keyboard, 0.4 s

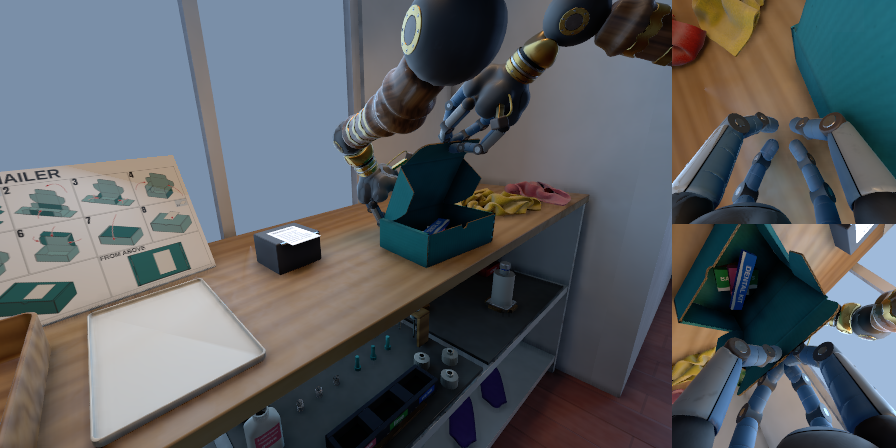R 256 43 716, -40 64 65, -34 -76 55, 8, tips 0 -18 175, 10 0 172, 0 10 172, -10 1 172. L 162 261 857, 46 84 29, 76 -21 -62, 30, tips 0 25 179, 24 0 179, 0 -25 179, -25 0 178. Base. Camera 305, -2 30 95, 100 6 0

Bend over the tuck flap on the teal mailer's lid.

R> d13 f27 s20 i14 j9 x8
